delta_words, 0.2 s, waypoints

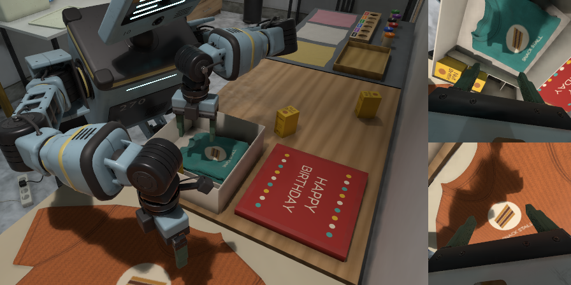R -95 562 370, 0 100 1, 58 1 -82, 100. L -48 540 689, 0 100 -1, 97 0 -24, 76. Base. Camera 683, 0 64 77, 100 0 0

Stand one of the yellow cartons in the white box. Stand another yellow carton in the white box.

R right 0 L right 35 away 24 ccw 6
